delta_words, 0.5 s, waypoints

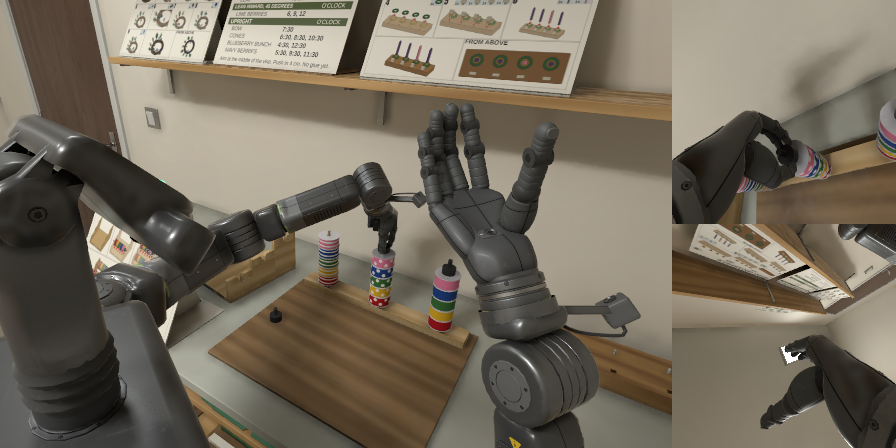R 147 72 362, -10 -99 2, -27 5 96, 96, tips 15 -12 123, 21 106 124, 4 106 125, -13 107 122, -28 104 102. L 135 483 886, 0 100 -1, -36 -1 -93, 25, tips 15 -26 124, 24 -65 125, 6 -66 125, -10 -43 56, -22 -42 51. Base. Camera 692, 1 43 90, 100 -2 0

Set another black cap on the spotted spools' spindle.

R right 0t500500500i500500500r500500500l500500500 L up 7 open 15t500510500i500489500m500489500r500502503l500501503
